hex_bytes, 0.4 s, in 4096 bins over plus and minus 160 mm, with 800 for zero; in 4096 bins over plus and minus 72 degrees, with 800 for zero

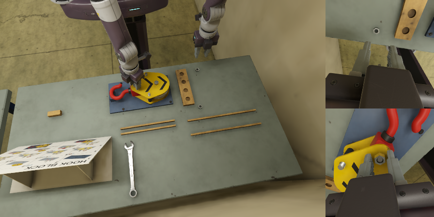R -132 715 433, -1 100 0, -79 -1 61, 29. L 177 666 567, 0 100 -1, -99 0 -14, 35. Base. Camera 816, 0 92 40, 100 0 0

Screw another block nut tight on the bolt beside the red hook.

8058038007FF805288B17800800800800800800A0B800800800
